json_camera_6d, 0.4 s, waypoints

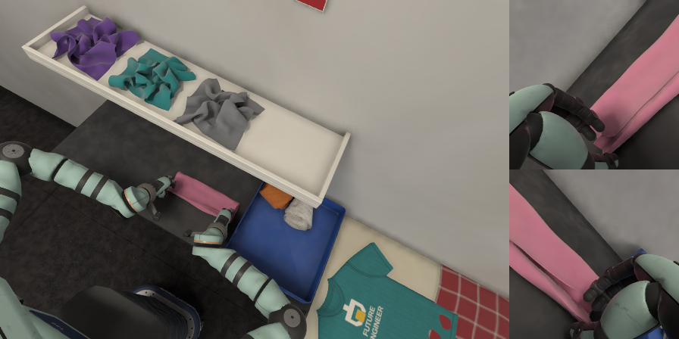R -108 180 960, -5 31 95, 45 -84 30, 24, tips 12 21 105, 17 58 105, 4 57 105. L -310 75 985, -3 31 95, -48 83 -29, 25, tips 13 -21 104, 17 -59 105, 3 -59 105. Base. Camera 1776, 12 -45 -89
{"right": {"position": [-0.108, 0.180, 0.960], "rotation": [-0.891, -0.443, 0.102, 0.452, -0.842, 0.295], "gripper": 0.024, "thumb": [0.012, 0.021, 0.105], "index": [0.017, 0.058, 0.105], "middle": [0.004, 0.057, 0.105]}, "left": {"position": [-0.310, 0.075, 0.985], "rotation": [0.876, 0.467, -0.123, -0.482, 0.827, -0.289], "gripper": 0.025, "thumb": [0.013, -0.021, 0.104], "index": [0.017, -0.059, 0.105], "middle": [0.003, -0.059, 0.105]}, "base": [0.000, 0.000, 0.000]}

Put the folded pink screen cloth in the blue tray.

{"right": {"position": [-0.095, 0.169, 0.925], "rotation": [-0.986, -0.163, -0.042, 0.126, -0.883, 0.451], "gripper": 0.029, "thumb": [0.012, 0.018, 0.105], "index": [0.017, 0.060, 0.105], "middle": [0.004, 0.060, 0.105]}, "left": {"position": [-0.315, 0.055, 0.952], "rotation": [0.667, 0.699, -0.257, -0.736, 0.568, -0.367], "gripper": 0.029, "thumb": [0.013, -0.018, 0.104], "index": [0.017, -0.061, 0.105], "middle": [0.003, -0.060, 0.105]}, "base": [0.000, 0.000, 0.000]}
